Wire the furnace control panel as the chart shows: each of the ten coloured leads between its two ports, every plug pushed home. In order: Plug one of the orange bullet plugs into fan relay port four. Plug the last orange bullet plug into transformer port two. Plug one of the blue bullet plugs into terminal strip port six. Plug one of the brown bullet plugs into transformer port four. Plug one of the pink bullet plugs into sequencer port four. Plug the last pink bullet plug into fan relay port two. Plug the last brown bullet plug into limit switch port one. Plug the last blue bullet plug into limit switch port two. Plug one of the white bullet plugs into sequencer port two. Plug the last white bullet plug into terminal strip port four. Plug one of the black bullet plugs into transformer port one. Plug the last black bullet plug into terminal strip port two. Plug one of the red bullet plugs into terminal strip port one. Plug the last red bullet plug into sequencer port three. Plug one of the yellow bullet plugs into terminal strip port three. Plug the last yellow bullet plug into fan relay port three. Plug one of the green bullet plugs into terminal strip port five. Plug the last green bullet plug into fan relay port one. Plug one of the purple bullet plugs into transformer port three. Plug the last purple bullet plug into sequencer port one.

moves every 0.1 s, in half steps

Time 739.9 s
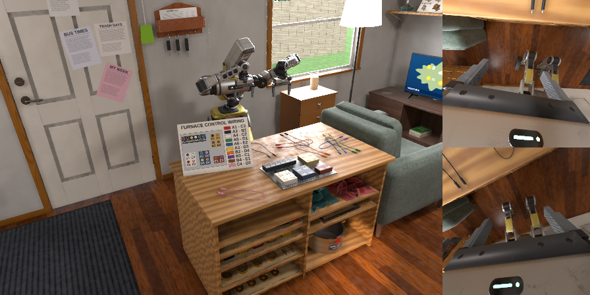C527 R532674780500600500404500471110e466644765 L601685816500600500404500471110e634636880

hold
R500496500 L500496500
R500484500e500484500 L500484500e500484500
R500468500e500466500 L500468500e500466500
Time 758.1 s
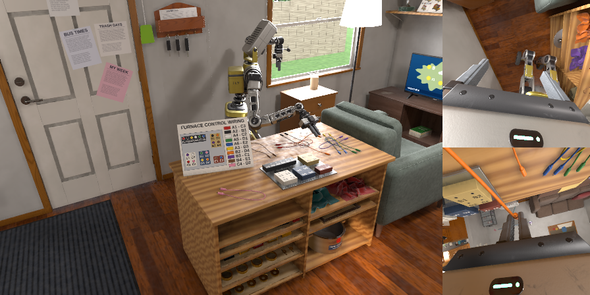C527 R640710702542556428588494547010e549703741 L610660914500600500498500400110e559612965

R470406549508528490500e548508511
R470406549508526487500e557504510
R472410545508524487500e565496505
R476414540509522489500e581502525
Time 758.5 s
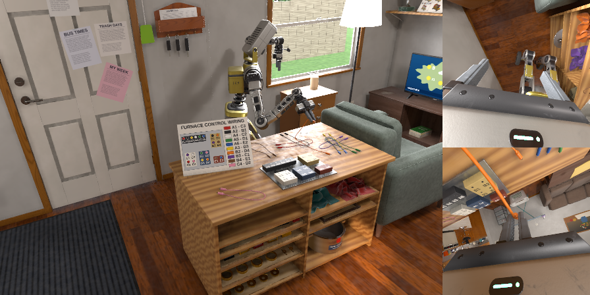C527 R634693711534557425594485531010e560704742 L610660914500600500498500400110e559612965

R483424533509518489500e607528590
R486440526508516490500e614532626
R488450522507514493500e604512618
R487452520506512494500e593488597
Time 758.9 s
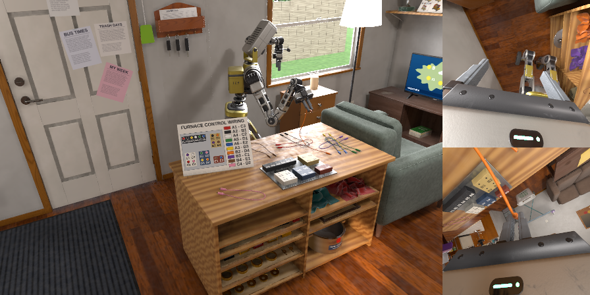C527 R630678718529560425596476517010e582708763 L610660914500600500498500400110e559612965

R487438523508514490500e604462596
R484416530513518487500e624428600
R482400531516520485500e626394592
R483394528515520483500e609374574
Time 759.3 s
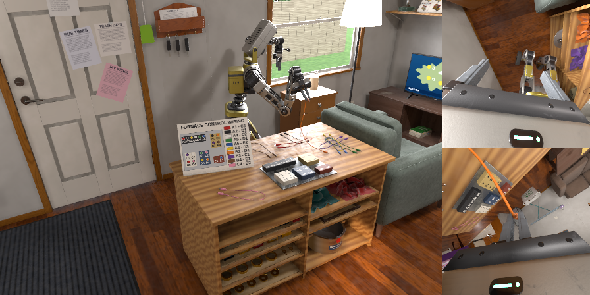C527 R626660724525564428594466502010e606694784 L610660914500600500498500400110e559611965

R485394524515520483500e587364555
R487392520517518482500e569356550
R490392518518518483500e549346552
R491392515519518482500e530348552
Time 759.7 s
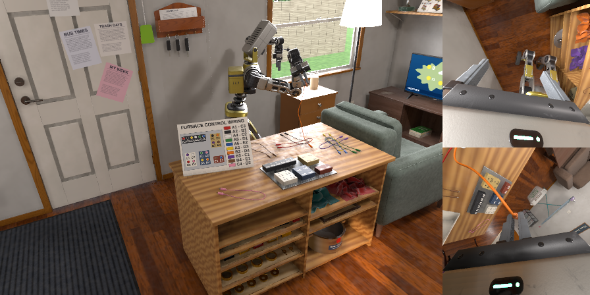C527 R624640728524570432589456486010e622663796 L610660914500600500498500400110e559612965

R492392513518518481500e510348544 Le500500500
R494392509518516481500e494354528
R497390507518514481500e483364514
R499392503518514481500e471370503
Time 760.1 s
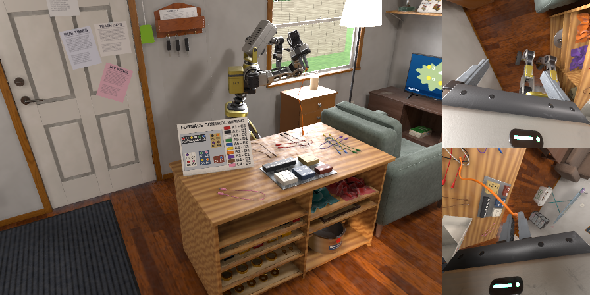C527 R622613731526576441578447466010e621631802 L610660914500600500498500400110e559612965

R517404489519516482500e466384492
R540420474521516481500e463400477
R540448474516510485500e472434475
R520478487
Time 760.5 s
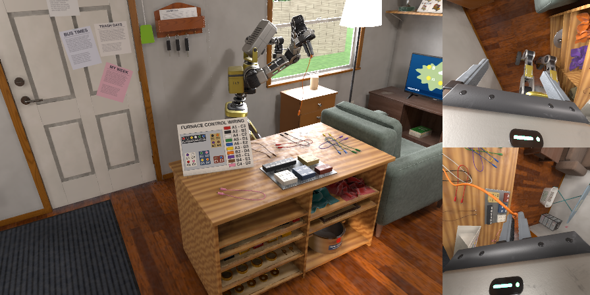C527 R628596727530581450567445451010e614610798 L610660914500600500498500400110e559612965

hold
R503502501499500498500
hold
R500500500
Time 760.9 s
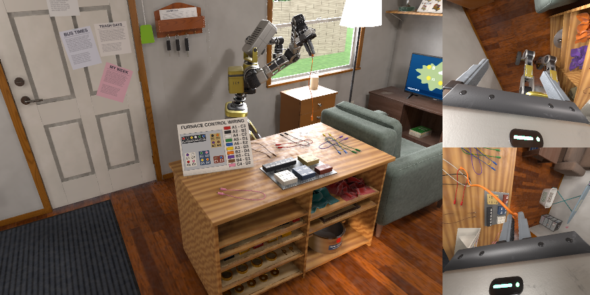C527 R629596727531581450566444451010e614609798 L610660914500600500498500400110e559612965

hold
hold
hold
R499498498
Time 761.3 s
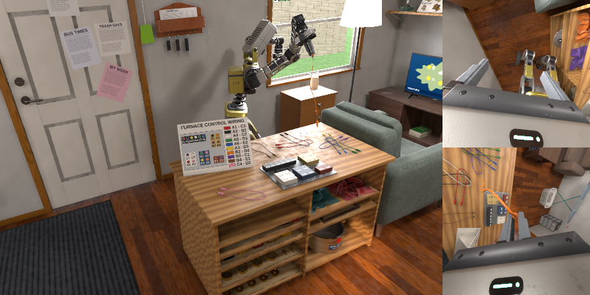C527 R629596727531581450566444451010e614609798 L610660914500600500498500400110e559612965

hold
R500500500
hold
hold
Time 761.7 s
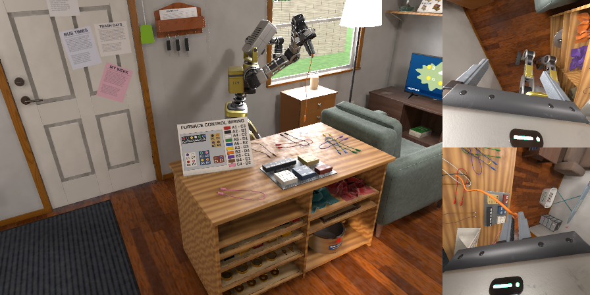C527 R629596727531581450566444451010e614609798 L610660914500600500498500400110e559612965

hold
hold
hold
hold
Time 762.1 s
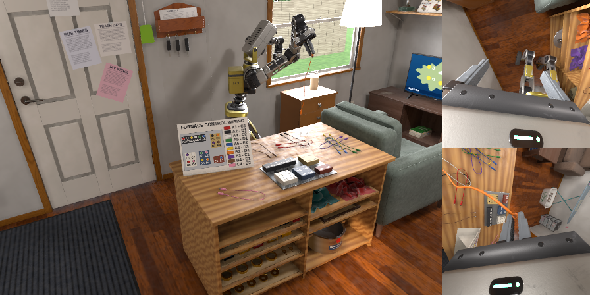C527 R629596727531581450566444451010e614609798 L610660914500600500498500400110e559612965

hold
hold
hold
hold
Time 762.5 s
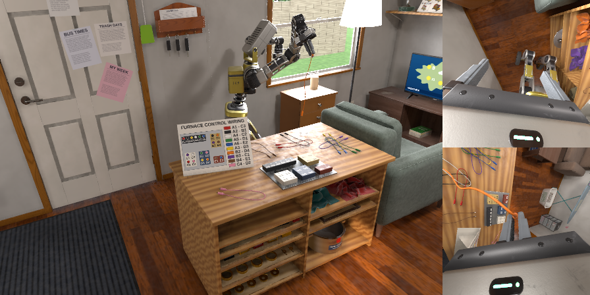C527 R629596727531581450566444451010e614609798 L610660914500600500498500400110e559612965

hold
hold
hold
hold
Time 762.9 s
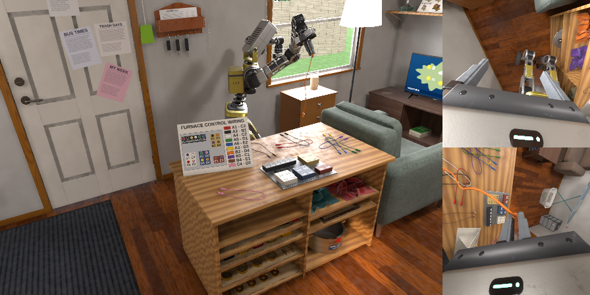C527 R629596727531581450566444451010e614609798 L610660914500600500498500400110e559612965

hold
hold
hold
hold
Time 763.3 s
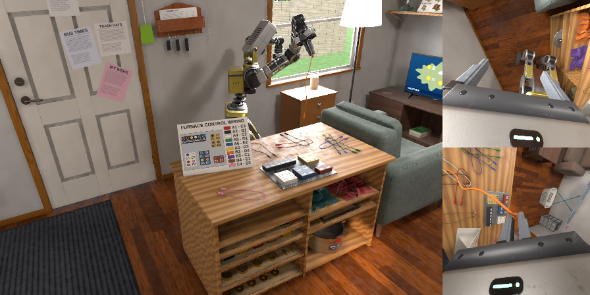C527 R629596727531581450566444451010e614609798 L610660914500600500498500400110e559612965

hold
hold
hold
hold
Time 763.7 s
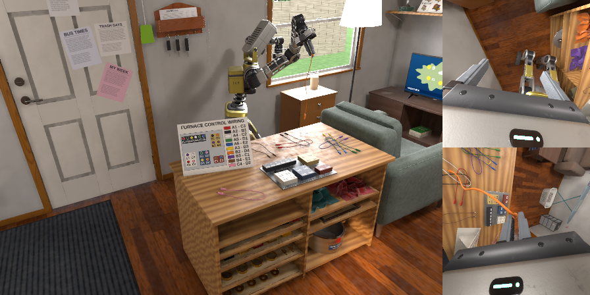C527 R629596727531581450566444451010e614609798 L610660914500600500498500400110e559612965

hold
hold
hold
hold
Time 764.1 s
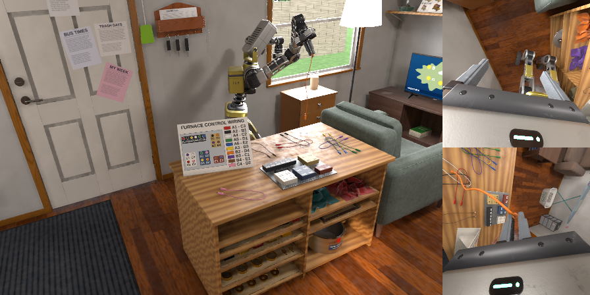C527 R629596727531581450566444451010e614609798 L610660914500600500498500400110e559612965

hold
hold
hold
hold
